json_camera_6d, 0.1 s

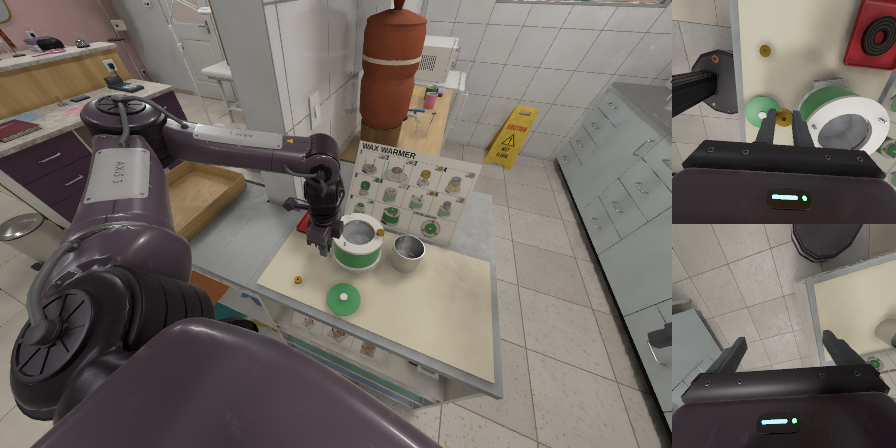R 517 189 304, 0 67 74, -83 -41 37, 110. L -28 66 634, 0 66 75, 37 -70 62, 22. Base. Head 34 48. Camera 691, 0 -67 -74
{"right": {"position": [0.517, 0.189, 0.304], "rotation": [-0.552, 0.622, -0.555, -0.834, -0.408, 0.372], "gripper": 0.110}, "left": {"position": [-0.028, 0.066, 0.634], "rotation": [-0.929, -0.273, 0.248, 0.369, -0.696, 0.616], "gripper": 0.022}, "base": [0.000, 0.000, 0.000], "head": [0.586, 0.837]}

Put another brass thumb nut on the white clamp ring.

{"right": {"position": [0.517, 0.190, 0.305], "rotation": [-0.552, 0.621, -0.556, -0.834, -0.409, 0.372], "gripper": 0.110}, "left": {"position": [-0.014, 0.052, 0.635], "rotation": [-1.000, 0.016, -0.010, -0.018, -0.747, 0.665], "gripper": 0.013}, "base": [0.000, 0.000, 0.000], "head": [0.585, 0.837]}
